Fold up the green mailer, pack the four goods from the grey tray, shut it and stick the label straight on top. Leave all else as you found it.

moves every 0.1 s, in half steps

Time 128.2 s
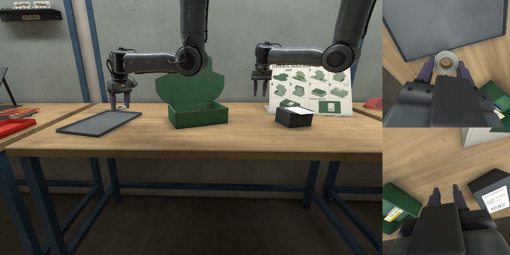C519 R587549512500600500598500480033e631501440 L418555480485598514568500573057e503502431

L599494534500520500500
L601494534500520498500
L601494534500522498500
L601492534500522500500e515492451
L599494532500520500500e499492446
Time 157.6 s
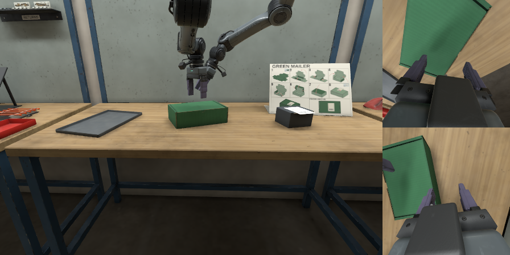C519 R508544535452587485470500595060e600452512 L505544487501600498558498419092e502467403

R541500452
R552502441
R548500442
R548500442 L498500502
R545500446
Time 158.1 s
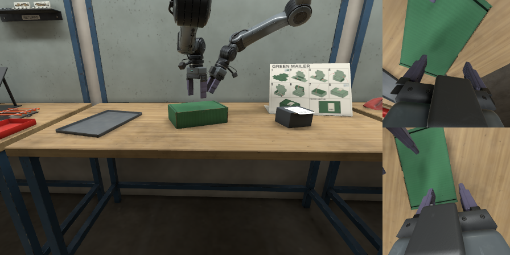C519 R522544519453587485470500595060e618454507 L505544487501600498558498419092e502467403

R527500466
hold
hold
hold
hold
Le491496507
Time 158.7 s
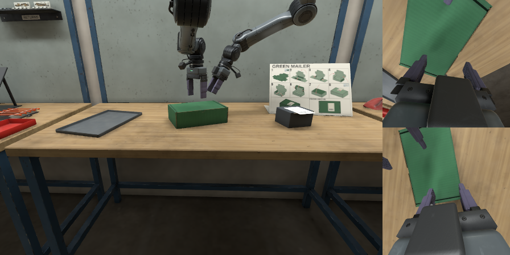C519 R524544516452587485470500595060e623454506 L505544487501600498558498419092e502467403

Le481492514
Le478488516
Le478488518
Le482488516
hold
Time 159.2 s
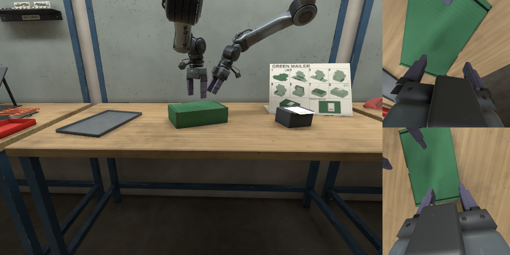C519 R524544516452587485470500595060e623454506 L505544487500600499558499419092e497464407

hold
hold
B498500496
B493500487
B486499473
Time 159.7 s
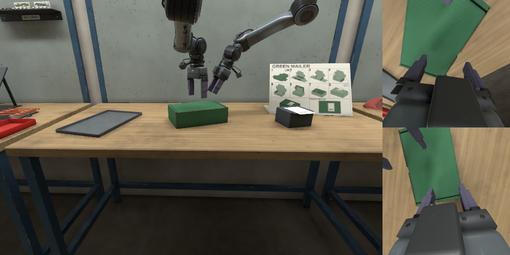C519 R526544516452587486471500596060e625454504 L507544488501600498557498418092e497464408

B479499459
B473500447
B468500439
B465500432
B463500428
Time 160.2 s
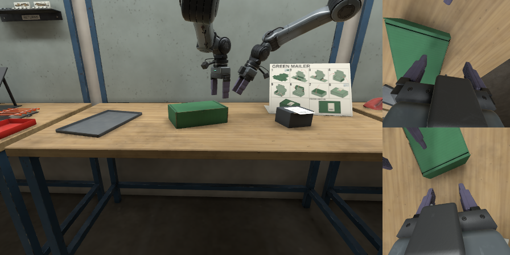C519 R561544510450587496492500600060e655454478 L536544486500600498539498408092e510464410

B463500428
B464500430
B467500436
B471500444
B476500454
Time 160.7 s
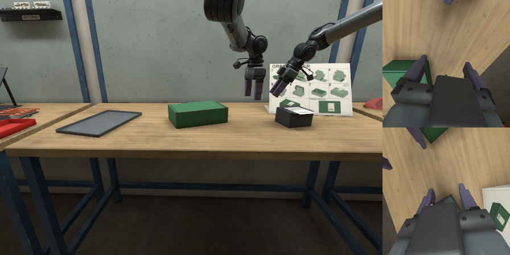C519 R600544492451587509517500598060e682454438 L570544475500600498514498401092e525464409

R498500502 B483500466
B490500480
hold
hold
hold
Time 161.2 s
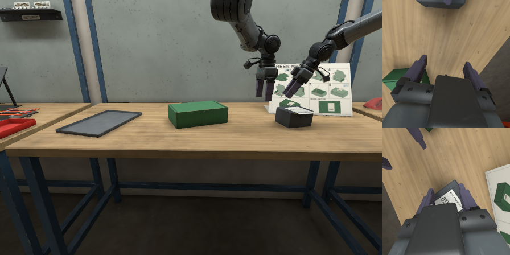C519 R609544486452587512524500597060e688454426 L578544471500600498507498400092e529464407

hold
hold
hold
R507506487515500495497 L475500492502486498500
R517510471527500491500 L449500483504470496500
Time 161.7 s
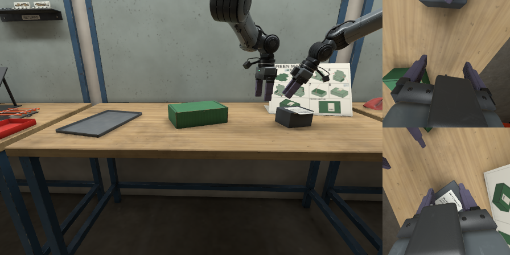C519 R609544486453587516524495597060e689453424 L576544471501600499512499401092e527465406

R518514460531500489500 L438504474504466496500
R519512466533500489500 L442504478504466498500
R521510470533500489500 L441502482504466498500
R519510466533500491490 L442502478504466496500
R517508466533500491500 L442502478506466497500
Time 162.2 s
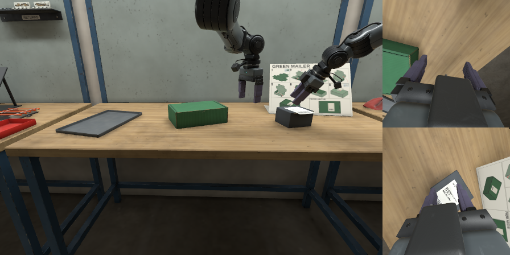C519 R615548476461582541522465591047e697452409 L560544465503600504543502410092e517471390

R517508466533500489497 L442502480506466497500
R519510468533500489500 L441500482504466496500
R519510466533500489497 L442500480504466496500
R519508466533502489500 L442502478504466498500
R518508464533502489497 L442502480504466498500
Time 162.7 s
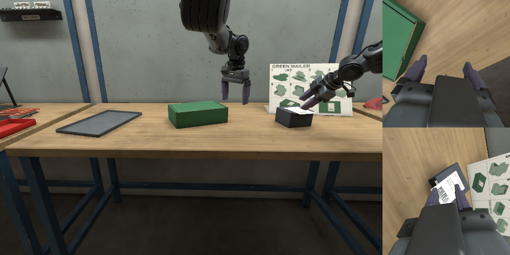C519 R620550466469570565517437576041e697454397 L543544459504599510570505429092e509473375

R517508466533500489500 L441502482506466497500
R519506466531500489496 L442502480506466497500
R517506466531500489500 L442500480504466496500
R517508468533500489497 L442500480504466496500
R515510471533502489500 L442502480506466499500
